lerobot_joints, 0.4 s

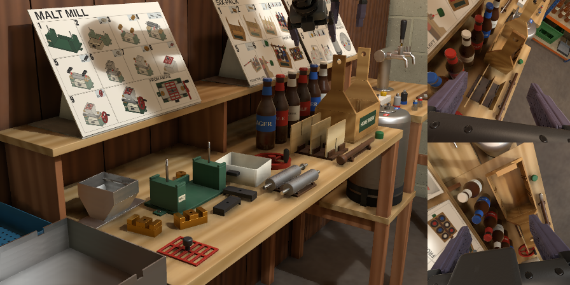R joints -36 117 18 117 -60 10 -124, 396 -419 1174, 3 2 -100, -98 22 -2, 94. L joints 74 31 -95 123 -41 -21 -82, 348 -88 1154, 10 -68 -73, -94 -31 16, 94. Torso joints 708. Base. Camera -347 1329 1332, 57 -76 -30, -80 -60 0
{"right_j1.pos": -35.9, "right_j2.pos": 116.9, "right_j3.pos": 18.5, "right_j4.pos": 117.4, "right_j5.pos": -60.4, "right_j6.pos": 9.8, "right_j7.pos": -124.4, "right_grip.pos": 100, "left_j1.pos": 73.8, "left_j2.pos": 30.7, "left_j3.pos": -94.6, "left_j4.pos": 123.1, "left_j5.pos": -40.7, "left_j6.pos": -20.8, "left_j7.pos": -82.1, "left_grip.pos": 100, "t1.pos": 707.8, "forward.pos": 0.0, "left.pos": 0.0, "turn_left.pos": 0.0}

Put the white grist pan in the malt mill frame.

{"right_j1.pos": -36.1, "right_j2.pos": 117.0, "right_j3.pos": 18.5, "right_j4.pos": 117.4, "right_j5.pos": -60.4, "right_j6.pos": 9.7, "right_j7.pos": -124.4, "right_grip.pos": 100, "left_j1.pos": 55.8, "left_j2.pos": 42.9, "left_j3.pos": -87.7, "left_j4.pos": 124.6, "left_j5.pos": -25.3, "left_j6.pos": -35.5, "left_j7.pos": -87.5, "left_grip.pos": 100, "t1.pos": 708.1, "forward.pos": 0.0, "left.pos": 0.0, "turn_left.pos": 0.0}
